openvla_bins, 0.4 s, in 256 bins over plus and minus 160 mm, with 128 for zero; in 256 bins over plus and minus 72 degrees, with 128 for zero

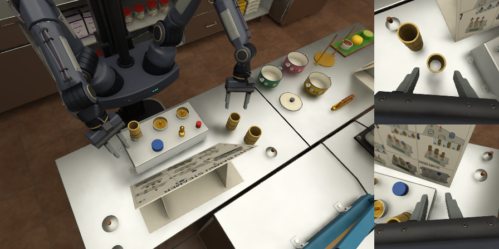R -221 85 770, 34 71 61, -62 66 -42, 34. L 210 -80 982, -4 84 54, -100 -1 -6, 69. Base. Camera 918, 6 -51 -86

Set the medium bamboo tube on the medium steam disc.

128 128 128 128 128 128 79 128 145 138 128 128 128 159 128 128 128
